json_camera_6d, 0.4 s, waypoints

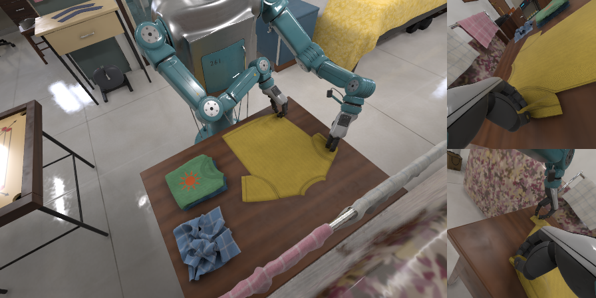R 246 -169 946, 12 57 81, 67 56 -49, 2, tips 17 44 119, 20 60 123, 4 63 123. L 422 -22 814, 12 58 81, 49 -74 46, 11, tips 17 -38 121, 21 -62 123, 4 -66 123. Base. Camera 1430, -12 -58 -81
{"right": {"position": [0.246, -0.169, 0.946], "rotation": [0.735, -0.599, 0.318, 0.668, 0.559, -0.491], "gripper": 0.002, "thumb": [0.017, 0.044, 0.119], "index": [0.020, 0.060, 0.123], "middle": [0.004, 0.063, 0.123]}, "left": {"position": [0.422, -0.022, 0.814], "rotation": [-0.864, -0.335, 0.375, 0.487, -0.743, 0.459], "gripper": 0.011, "thumb": [0.017, -0.038, 0.121], "index": [0.021, -0.062, 0.123], "middle": [0.004, -0.066, 0.123]}, "base": [0.000, 0.000, 0.000]}

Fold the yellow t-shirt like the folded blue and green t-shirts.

{"right": {"position": [0.246, -0.168, 0.947], "rotation": [0.735, -0.599, 0.318, 0.668, 0.560, -0.490], "gripper": 0.028, "thumb": [0.015, 0.025, 0.124], "index": [0.021, 0.070, 0.125], "middle": [0.004, 0.069, 0.125]}, "left": {"position": [0.423, -0.021, 0.817], "rotation": [-0.865, -0.336, 0.373, 0.486, -0.746, 0.455], "gripper": 0.031, "thumb": [0.015, -0.023, 0.125], "index": [0.021, -0.070, 0.125], "middle": [0.004, -0.071, 0.126]}, "base": [0.000, 0.000, 0.000]}
